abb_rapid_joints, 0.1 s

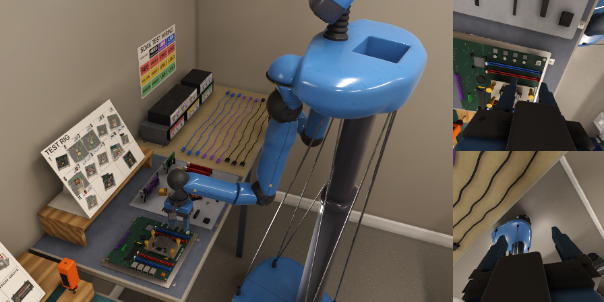R joints 35 0 114 0 -113 -18, 360 -411 95, 0 0 -100, -29 -96 0, 94. L joints 43 -1 113 0 -113 -117, 331 446 91, 0 0 -100, -96 -26 0, 47. Torso joints 831. Base. Camera -344 1247 1178, 42 -70 -58, -83 -55 5
T_ROB_R: MoveAbsJ [35.1,-0.3,113.8,0.2,-113.4,-18.0], vmax, fine, tool0;
T_ROB_R: g_MoveTo 94.0;
T_ROB_L: MoveAbsJ [42.6,-0.6,113.3,-0.1,-112.6,-117.3], vmax, fine, tool0;
T_ROB_L: g_MoveTo 47.1;
Set_torso [831.4];
Set_base [0.0,0.0,0.0];

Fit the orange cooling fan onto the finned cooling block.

T_ROB_R: MoveAbsJ [35.0,-0.4,113.8,0.2,-113.4,-17.9], vmax, fine, tool0;
T_ROB_L: MoveAbsJ [32.8,-3.0,114.5,0.4,-111.6,-98.9], vmax, fine, tool0;
T_ROB_L: g_MoveTo 56.1;
Set_base [0.0,-0.1,0.0];
